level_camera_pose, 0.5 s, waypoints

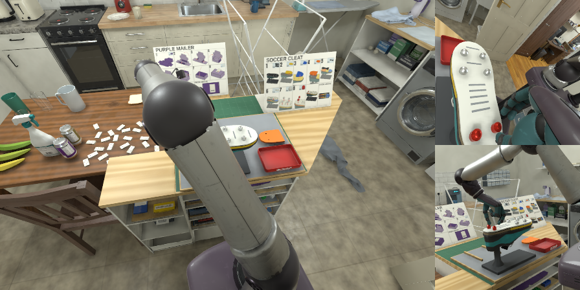R -92 501 471, 0 100 0, 84 0 -54, 28, tips 15 25 125, 24 68 125, 6 68 125, -10 41 66, -22 39 60. Base. Camera 754, 0 76 65, 100 0 0
R477625368500600500584500446028t500500500i500500500m500500500r500500500l500500500 B500500500

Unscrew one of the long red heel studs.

R477633368500600500584500446028r500500499
